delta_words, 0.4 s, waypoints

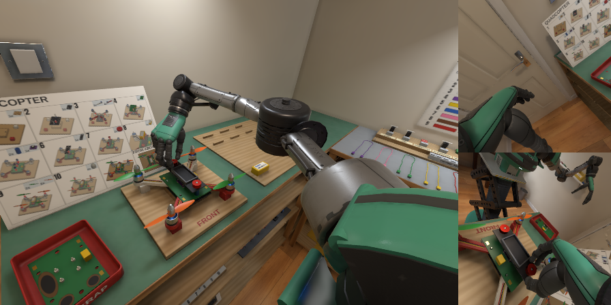R -136 336 475, 0 100 -2, -35 -2 -94, 29, tips 15 24 124, 23 68 125, 6 69 125, -10 40 66, -22 39 59. L -464 217 -38, -1 100 1, 71 1 -71, 96, tips 15 12 123, 21 -106 124, 4 -106 125, -13 -107 122, -28 -104 102. Base. Head -46 26. Camera 1303, 5 52 85, 99 -10 0

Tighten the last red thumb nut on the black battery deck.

R right 1 down 1 tipaway 0 close 12t500505500i500494501m500495500r500500500l501500499 L right 0 B500500500 E501500
